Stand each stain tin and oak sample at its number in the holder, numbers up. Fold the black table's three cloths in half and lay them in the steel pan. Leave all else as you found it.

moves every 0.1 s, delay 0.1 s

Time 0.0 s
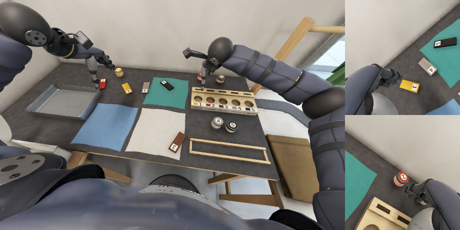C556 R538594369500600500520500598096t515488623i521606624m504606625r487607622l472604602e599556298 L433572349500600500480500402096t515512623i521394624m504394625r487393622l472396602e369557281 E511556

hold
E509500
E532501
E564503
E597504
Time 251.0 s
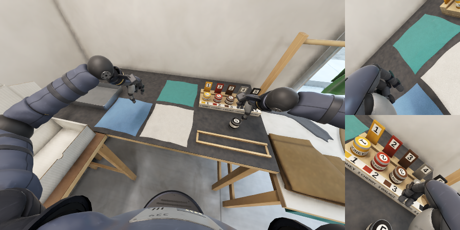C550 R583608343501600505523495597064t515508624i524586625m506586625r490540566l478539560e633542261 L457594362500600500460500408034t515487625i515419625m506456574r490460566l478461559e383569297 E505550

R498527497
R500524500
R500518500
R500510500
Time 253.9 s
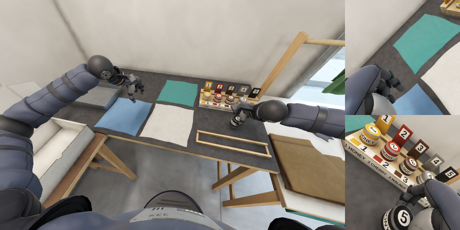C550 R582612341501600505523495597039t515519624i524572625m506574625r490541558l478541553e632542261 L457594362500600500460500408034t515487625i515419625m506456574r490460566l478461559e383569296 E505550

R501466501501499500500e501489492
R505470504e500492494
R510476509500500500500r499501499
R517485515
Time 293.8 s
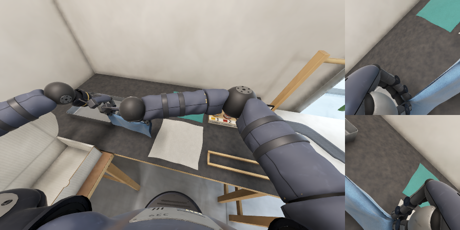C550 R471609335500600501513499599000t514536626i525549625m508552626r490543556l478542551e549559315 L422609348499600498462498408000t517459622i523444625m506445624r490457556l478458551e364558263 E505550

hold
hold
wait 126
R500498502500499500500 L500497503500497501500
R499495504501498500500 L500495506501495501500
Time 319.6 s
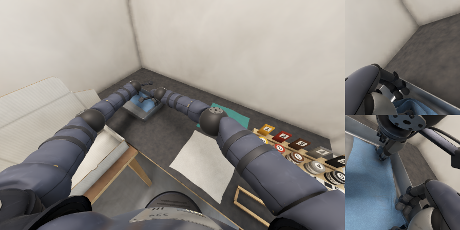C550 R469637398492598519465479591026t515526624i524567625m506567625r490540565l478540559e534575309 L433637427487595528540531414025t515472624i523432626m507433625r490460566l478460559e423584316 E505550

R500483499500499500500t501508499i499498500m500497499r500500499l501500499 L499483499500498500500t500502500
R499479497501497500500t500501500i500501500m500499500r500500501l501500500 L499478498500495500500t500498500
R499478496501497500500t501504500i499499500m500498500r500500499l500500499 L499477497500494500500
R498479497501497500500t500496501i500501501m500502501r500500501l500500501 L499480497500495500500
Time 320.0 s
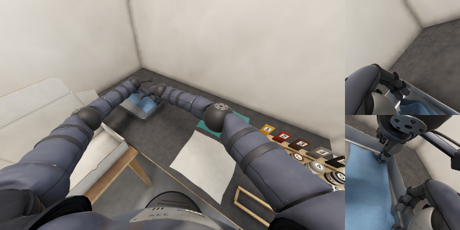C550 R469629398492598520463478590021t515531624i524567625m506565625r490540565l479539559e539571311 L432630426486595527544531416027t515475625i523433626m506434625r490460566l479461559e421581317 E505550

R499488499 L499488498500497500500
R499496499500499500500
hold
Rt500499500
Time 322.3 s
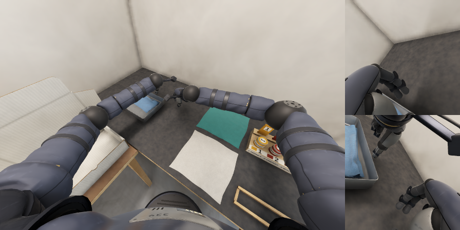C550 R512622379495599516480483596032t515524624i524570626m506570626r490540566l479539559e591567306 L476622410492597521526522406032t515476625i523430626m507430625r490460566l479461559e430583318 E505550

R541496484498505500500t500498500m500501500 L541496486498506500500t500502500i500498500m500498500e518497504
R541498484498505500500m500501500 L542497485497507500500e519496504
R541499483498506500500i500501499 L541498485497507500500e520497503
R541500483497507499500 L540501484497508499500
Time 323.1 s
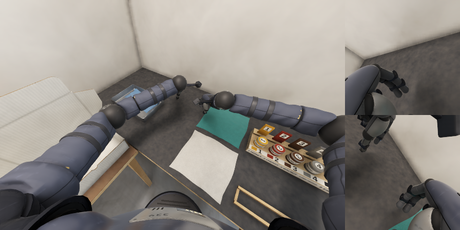C550 R548622364498599510499489599036t515521624i524573626m506572626r490540566l479539559e617564286 L512622395496599513503513401037t515479625i523427626m507427625r490460566l479461559e448583319 E505550

R541505484497508500500t500499500i500501500m500501500 L539504482497509499500t500501500i500499500m500499500
R541505484497508500500 L539505482496510499500e522498498
R541505484497508499500t501498500i500501500m500501500 L539505482496510500500t500501500e521491500
R541506484497508499500 L539504482497509500500e520484502
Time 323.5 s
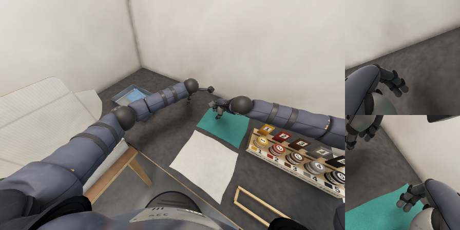C550 R566624356499600507511493599038t514520624i524574625m507574625r490540566l479539559e626563275 L529624387498600508489508401038t515479625i523426626m507426626r490460566l479461559e457582319 E505550

R540506484497508500500i500501500 L538504481497509499500t500502500i500499500m500499500e521480504
R541505485497508500500 L538504482496509499500e523479501
R541505485497508500500t500499500i500501500m500501500 L538504482496509499500e527487497
R539507485498508500500 L537506483497509499500e528495493
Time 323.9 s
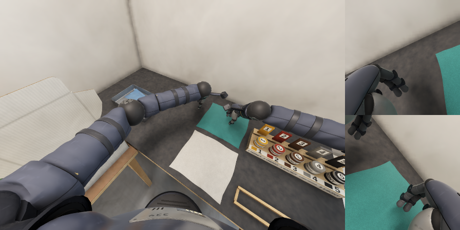C550 R585626349500600503523498597040t515519624i524574625m507574625r490540566l479539559e632561263 L546626379499600503475503403041t515481625i523425626m507425626r490460566l479461559e468574319 E505550

R535510486498507499500 L533510485497508500500
R525517490498505499500 L523517489498506500500
R515523494499503500500 L512523494
R506523497 L504523498500501499500
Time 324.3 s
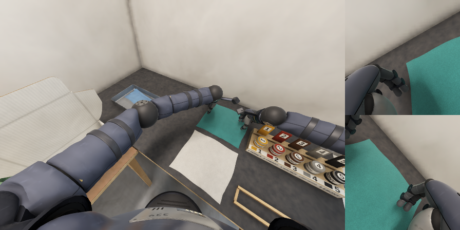C550 R597632344500600500532500595042t515519624i524575625m507575625r490540566l479539559e634561257 L558632373499600499465499406041t515481625i523425626m507425626r490460566l479461559e477576314 E505550

R501520499 L501519500
R499512500 L500511499
L499504499500500500500
L499500500
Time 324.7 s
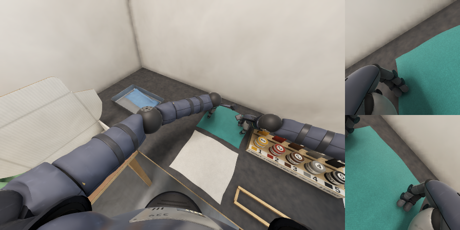C550 R599639344500600500533500595042t515519624i524575625m507575625r490540566l479539559e634563257 L559639372500600499465499406041t515481625i523425626m507425626r490460566l479461559e479578312 E505550

hold
hold
R500501500 L500501500501500500500
L500502500502500499500
R500502499
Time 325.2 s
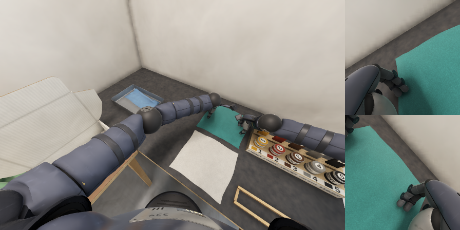C550 R599640344500600500533500595042t515519624i524575625m507575625r490540566l479539559e634563257 L559639372500600500465500407041t515481625i523425626m507425626r490460566l479461559e478579313 E505550

L499501500
R500502499 L500502499
hold
R500502500500500500500 L500503500
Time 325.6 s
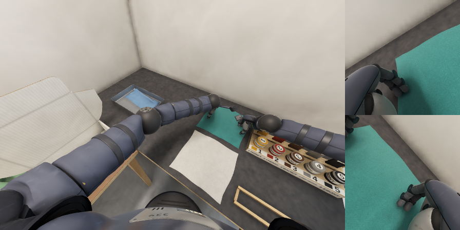C550 R599640344500600500533500595042t515519624i524575625m507576625r490540566l479539559e634563257 L559640373501600501464501407041t515481625i523425626m507425626r490460566l479461559e478579313 E505550

R500503500t500504500i500496500m500496500 L500503500t500495500i500506500m500505500
R499503499i500495500m500495500 L500504499t500494500
R499503497t500505500 L499504498i500507500m500506500
R499503497i500495500m500494500 L498504497t501493500i500507500m500506500
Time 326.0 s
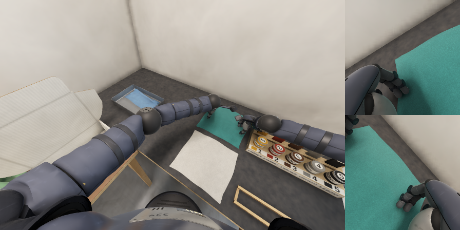C550 R599640343500600501532499595036t515521624i524571625m507573625r490540566l479539559e634563257 L559640372501600501464501407034t514478625i524431626m507429626r490460566l479461559e478579313 E505550

R499504497t500504500i500495500m500494500 L498504498t501494500i500507500m500506500
R499504497t500504500i500495500 L499505498t501494499i500508499m500506499
R499504496t500504500i500495500m500499499 L499505497t501493499i500509499m500506499
R499504495t500504500i500495500 L498505496t501493500i500504499m500506500
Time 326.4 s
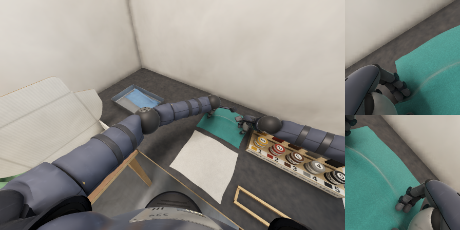C550 R598640342500600501533499595029t515525624i524565625m507572626r490540566l479539559e634563256 L559640371501600501465502407024t514474625i524435626m507436625r490460566l479461559e477580313 E505550

R498504495t500504500i500495500 L498505496t501494500
R499503496t500503500i500495500 L498505496t500496500m500505500
R499504496t500503500i500498499 L498505496t500495500m500506500
R498504496t500504500 L498505496t500495500m499502500
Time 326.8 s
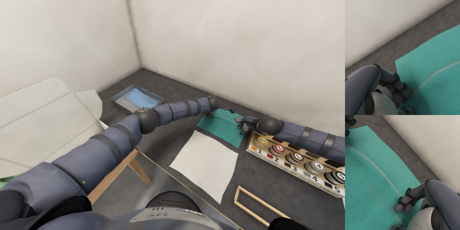C550 R598640341500600501533499594024t515529624i524565627m507572625r490540566l479539559e634563255 L558640370501600502464502407015t515467625i524438626m507438626r490460566l479461559e475580314 E505550

R498504495499500500500 L498505495t500495500m499502499
R498504495t500503500 L498506495t500495500
R498504495t500503500i499499499 L498506495t500495500
Ri499499500 Lt500495500m500503499
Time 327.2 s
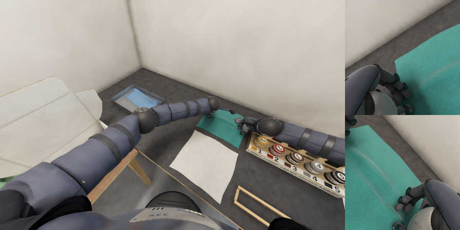C550 R597640340500600501533499594019t515535624i524566626m507572625r490540566l479539559e634563255 L558640369501600502464503407010t515461625i524438626m506435626r490460566l479461559e474581314 E505550

Rt500501501i499499500 Lt500494500m500503499
Rt501501501i500499500 Lt500493500m500503499
Rt501502500 Lm500502499
Rt501503500 Lt501496498i499503499m500504499
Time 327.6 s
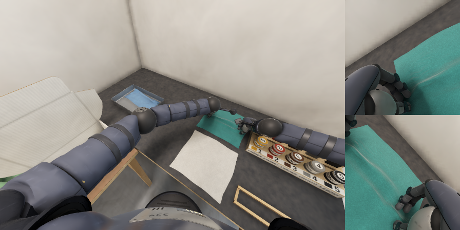C550 R597640340500600501533499594018t514537624i524568626m507572625r490540566l479539559e635563255 L558640368501600502464502407004t514456625i524438626m506436626r490460566l479461559e474581315 E505550

Lt502487495i499509498m500509497r500500498l500500498
Rt500503500 Lt503479491i498512497m499512496r500500497
Rt500503500 Lt503477491i498511497m499511496l501500497
Rt500504500 Lm499510496r500500497
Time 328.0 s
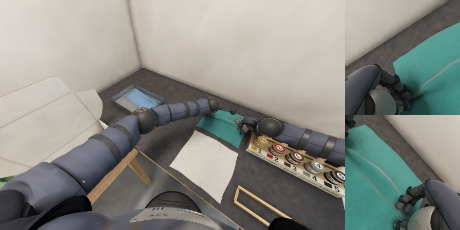C550 R597640340500600501533499594017t514539625i524569626m507572625r490540566l479539559e635563255 L558640368501600501464502407000t514454624i523443625m506440625r490460564l479461557e474581315 E505550

Rt501504500 Lr500500497l501499498
Rt501506499 Lt504478491i499508497m500511496r500500497l500500498
Rt501506499 Lr500500497l500500498
Rt501506498i499496499m499498500 Lr500500497l500500498
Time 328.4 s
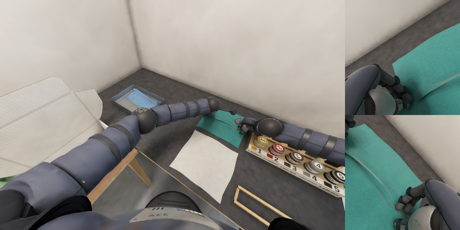C550 R597640339500600501533499595013t514541625i524567626m507572625r490540566l479539559e635563255 L558640368501600501464502407000t514453624i522448623m507439625r490460560l479461555e474581315 E505550

Rt502514494i499493498m499494498r500500498l500500498 Ll500499498
Rt503521490i499489497m499491497r500500497l501500497 Lr500499498l500499498
Rt503520491m500492497 Ll500499498
Rt502512494i499493498m500495499r500500497l501501497 Lr499499498
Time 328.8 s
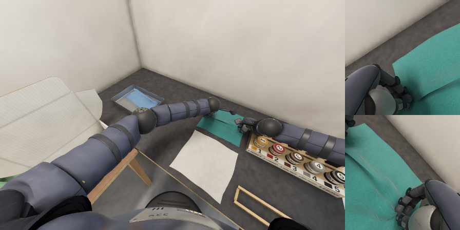C550 R597640339500600501533499594000t515551621i524561624m506564623r490540563l479539557e634563255 L558640368501600501464502407000t514453624i523448623m507440625r491459558l479459552e474581314 E505550

Rt502512495r500500497 Ll500499499
Ri499492498l500500498 Lr499499499
Rr500500497l500500498 Lr500498499
Rt502512494l500500498
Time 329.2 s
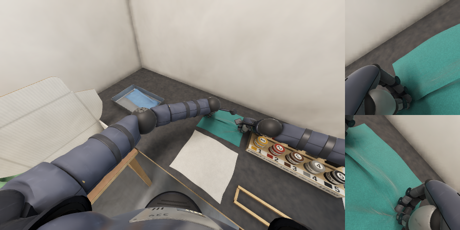C550 R597640339500600501533499594000t516552621i524562625m506563623r490540560l479540554e635563255 L558640368501600501464502407000t514453624i523448624m507440625r490458556l478458551e474581315 E505550

Rm500497499r500501497l500501498
Rl500501498
R500501501r500501498 L499502502
R500498501r500501498 L499499502
R501493501l500501499 L499495502
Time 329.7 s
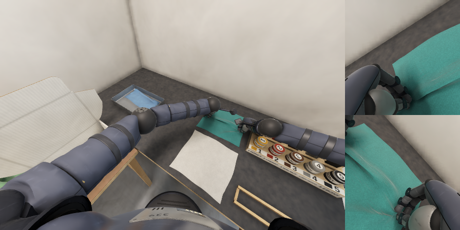C550 R597640339500600501533499594000t516552621i524562625m506563623r490541557l478541552e634563255 L558640368501600501464502407000t514453624i523448624m507440625r490457556l478458551e473581314 E505550

R500489500i498491497r500501499 L499490501
R499487499r500502499 L499487500
R500488500 L499487500
R500491500 L499491500t503479491
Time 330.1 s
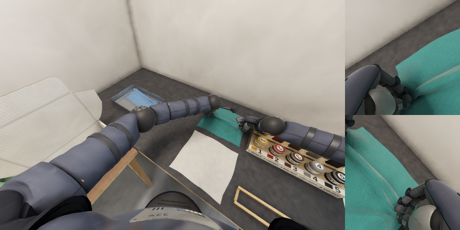C550 R597635339500600500533499595000t516552621i524562625m506563623r490543556l478542551e635561253 L557635368501600501465501407000t514452624i523448624m507439625r490457556l478458551e472579315 E505550

R500495500 L500495500
L500497500
R500499500 Lt503479491m499512495
hold
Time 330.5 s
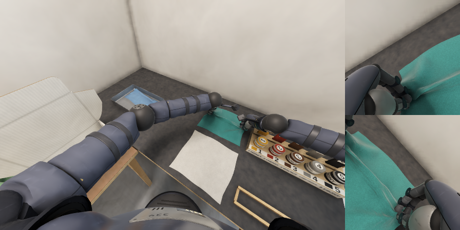C550 R597633339500600500533500595000t516552621i524562625m506563623r490543555l478542551e635561253 L557633368501600501464501407000t514452624i523447624m507439625r490457556l478458551e472578315 E505550

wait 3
L500501500
hold
hold
L499500500
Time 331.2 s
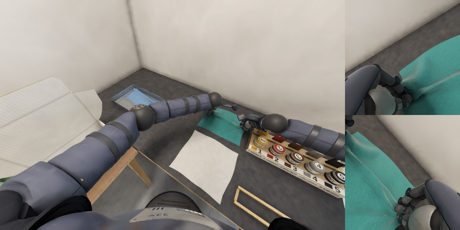C550 R597633339500600500533500594000t516552621i524562625m506563623r490543555l478542551e635561253 L557634368501600501464501407000t514452624i523448624m507439626r490457556l478458551e472579315 E505550

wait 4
R499496500 L499497500
R499492500 L498493500
R498488500 L498488500
R497486500 L497485500e496487506
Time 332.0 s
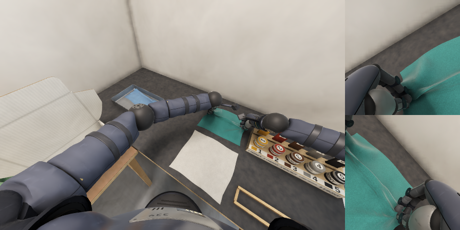C550 R597631339500600500533500594000t516552621i524562625m506563623r490543555l478542551e635560252 L557632368501600501465501407000t514452624i523448624m507439626r490457556l478458551e471578316 E505550

R497484500 L497483500e495481508
R497482500 L497482501e496483507
R496481500 L497481500
R496481501 L496481500
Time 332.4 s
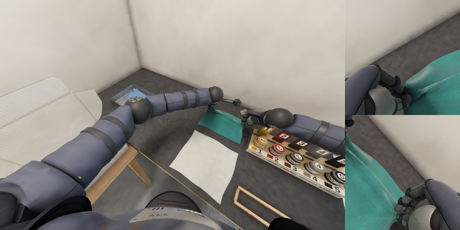C550 R595624339500600500533500594000t516552621i524562625m506563623r490543555l478542551e635558252 L556624368501600501465501407000t514451624i523447624m507439626r490457556l478458551e469571319 E505550

R496481501 L496481500
R496481500 L496481501
R497481500 L497481501e496485504
R497482500 L497482500e496479505
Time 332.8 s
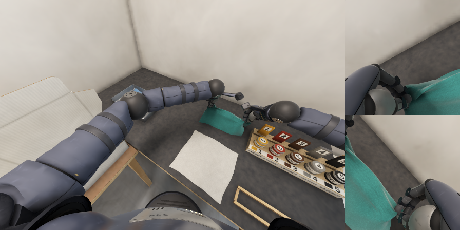C550 R594615339500600500533499595000t516552621i524562625m506563623r490543555l478542551e636557252 L554616368501600501465501407000t514451624i523447624m507439626r490457556l478458551e467566321 E505550

R497483501 L497483500
R497485501 L497484500
R497488501 L497487500
R497491500 L498491500
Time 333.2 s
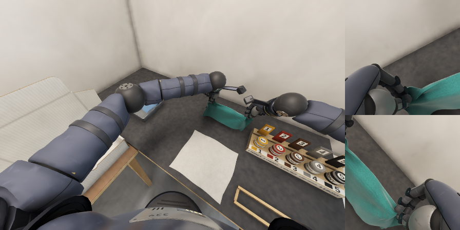C550 R593608340500600500533500594000t516552621i524562625m506563623r490543555l478542551e635555253 L553608369501600501465501406000t514451624i523447624m507439626r490457556l478458551e465561322 E505550

R499495500 L499495500
R500498500
L500500500
hold
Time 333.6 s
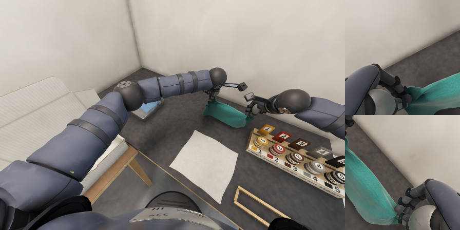C550 R592607340500600500533500595000t516552621i524562625m506563623r490543555l478542551e635555253 L552607369501600501464501407000t514451624i523447624m507439626r490457556l478458551e465560322 E505550

hold
hold
hold
hold
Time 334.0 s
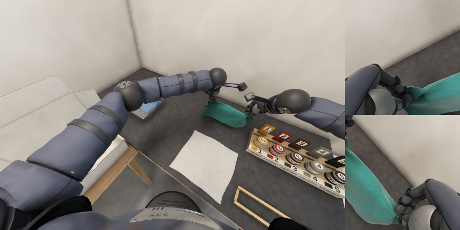C550 R592607340500600500533500594000t516552621i524562625m506563623r490543555l478542551e635555253 L552607369501600501465501407000t514451624i523447624m507439626r490457556l478458551e465560322 E505550

hold
hold
hold
hold
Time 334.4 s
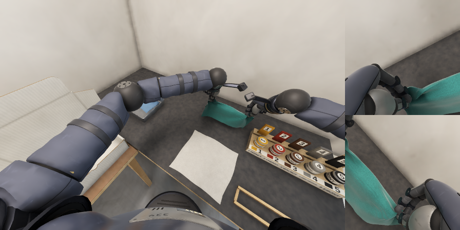C550 R592607340500600500533500595000t516552621i524562625m506563623r490543555l478542551e635555253 L552607369501600501465501407000t514451624i523447624m507439626r490457556l478458551e465560322 E505550

hold
hold
hold
hold
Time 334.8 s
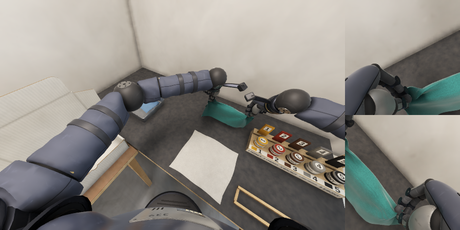C550 R592607340500600500533500595000t516552621i524562625m506563623r490543555l478542551e635555253 L553607369501600501465501407000t514451624i523447624m507439626r490457556l478458551e465560322 E505550

hold
hold
hold
R495498502500499500500 L496498503501499500500
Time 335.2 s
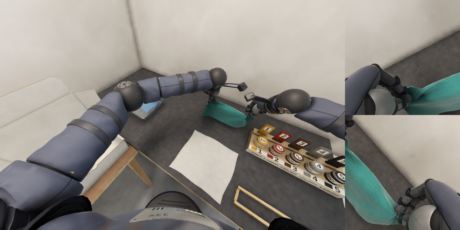C550 R592607340500600500533500595000t516552621i524562625m506563623r490543555l478542551e635555253 L553607369501600501465501407000t514451624i523447624m507439626r490457556l478458551e465560322 E505550

R490496504501498500500 L491496506501497500500
R487495506501497500500 L487495508500496501500
R485495507501497500500 L486495509500495501500
R482495508501497500500 L485495510501494500500
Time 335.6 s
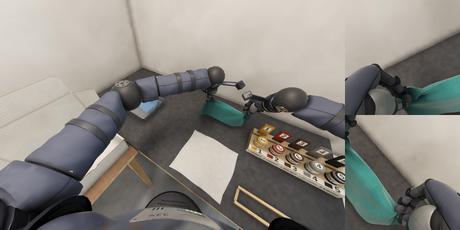C550 R588605342500600501530499596000t516552621i524562625m506563623r490543555l478542551e634555257 L549605371500600502469502405000t514451624i523447624m507439626r490457556l478458551e463559323 E505550

R480495508502496500500 L483495511502494500500
R478495509502496500500e494497517 L480495512501493501500
R477495510502495500500 L479495512501492501500
R475495511502495501500 L477496514502492501500e487493502
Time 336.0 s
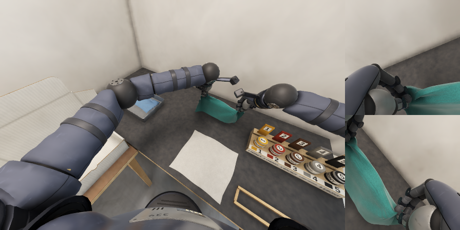C550 R579603346500600504524496597000t516552621i524562625m506563623r490543555l478542551e632554265 L541603376499600503479503402000t513451624i523447624m507439626r490457556l478458551e458558324 E505550

R473496512502495501500 L476496515502492501500e487493502
R472496512502494500500 L474496515501491501500
R471496512502494500500 L473496515501490501500
R469495513503494501500 L472495516502490501500
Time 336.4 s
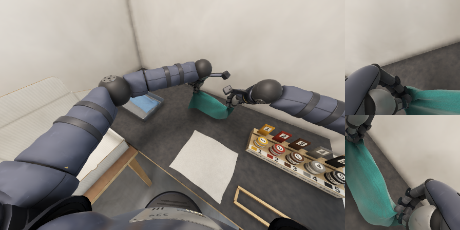C550 R567601351499600507515494599000t516552621i524562625m506563623r490543555l478542551e627555274 L530601383498600506492505400000t513451624i523447624m507439626r490457556l478458551e453557325 E505550

R467495513503494501500 L471495516502490501500
R466497512503493500500 L470496516502489501500
R466498513503493500500 L469498515502489501500
R465499513503493501500 L467499515502489501500
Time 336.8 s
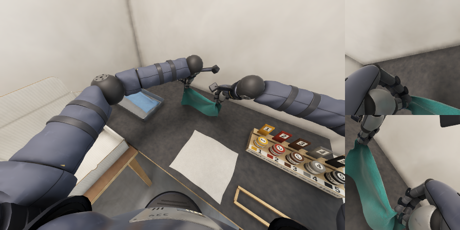C550 R553600357498599511506490599000t515552621i524562625m506563623r490543555l478542551e620556284 L517600390495600508508508401000t513451624i523448624m507439626r490457556l478458551e447556325 E505550

R464499512503493501500 L467500515502489501500e486497500
R464500511503493500500 L466500514502488501500e487496500
R463500511503493500500 L465500513502488501500
R462500511503492501500 L464500512502488501500
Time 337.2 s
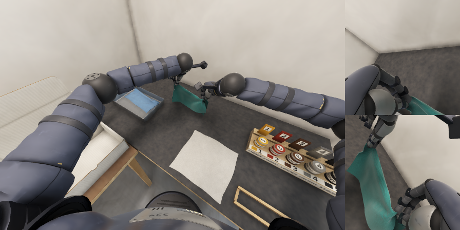C550 R537599363496599514495486599000t515552621i524562625m506563623r490543555l478542551e611557294 L502599397493599510525512404000t513451624i523448624m507439626r490457556l478458551e441555325 E505550

R462500510503492501500 L464500511502488501500
R462500509503493501500 L464500510502488501500
R462500508503493501500 L463500509502488501500
R462500507503492501500 L463500508502489501500e486497499
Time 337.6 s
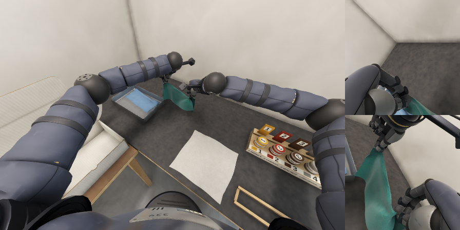C550 R520599368493598517484482597000t515552621i524562625m506563623r490543555l478542551e600559302 L486599402490599511542515410000t513450624i523448624m507439626r490457556l478458551e435556325 E505550

R463500507503492500500 L463500507502488501500i499506498
R463499507504493500500 L463499506502488501500
R465499506503494501500 L464500505502489501500
R478500503502496501500 L477500503t504485492
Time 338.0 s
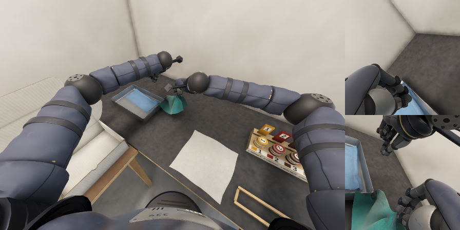C550 R503599371491597521473477594000t515552621i524562625m506563623r490543555l478542551e589559308 L469600405486598512557518420000t513449623i523447624m506441625r490457556l478458551e429556324 E505550

R493500500 L494500500500498501500t504486492
L502499499
Lt504487493
Lt503496497i500501499m499505498r500499498l500499498
